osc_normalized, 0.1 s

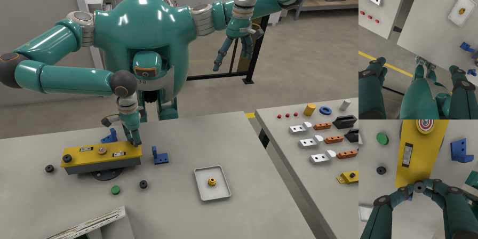R 423 -92 953, -1 0 -100, -96 -28 1, 16, tips 0 -16 145, 12 17 146, -12 16 146. L 300 270 1152, 1 0 -100, 42 -91 1, 126, tips 0 75 145, 12 -74 147, -12 -74 147. Base. Camera 939 -50 1548, -69 15 -70, 20 98 2

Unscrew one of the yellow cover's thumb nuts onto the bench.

[-0.001, 0.003, 0.000, 0.001, 0.003, 0.339, 0.98, 0.000, 0.000, 0.000, 0.000, 0.000, 0.000, 0.000, 0.000, 0.000, 0.000, 0.000, 0.000, 0.000, 0.000, 0.000, -1.00, 0.000, 0.000, 0.000, 0.000, 0.000, 0.000, 0.000, 0.000, 0.000, 0.000, 0.000, 0.000]
